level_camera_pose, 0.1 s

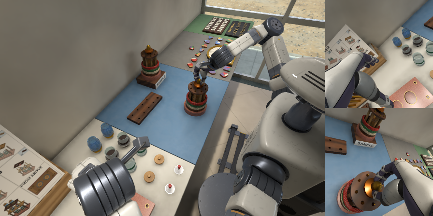R 182 576 715, -1 100 -1, -39 0 92, 18, tips 14 30 124, 24 64 125, 7 63 124, -10 40 57, -21 41 52. L -169 463 156, 0 100 0, 80 0 -60, 96, tips 15 12 123, 21 -106 124, 4 -106 125, -13 -107 122, -28 -104 102. Base. Camera 792, -2 74 67, 100 3 0
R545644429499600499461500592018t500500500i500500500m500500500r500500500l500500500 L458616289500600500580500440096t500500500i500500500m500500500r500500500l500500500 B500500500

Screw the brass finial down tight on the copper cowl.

R545644429500600500516500599003t503515495i499493498m500494498r499501499l500500499 L457616289500600500580500440096
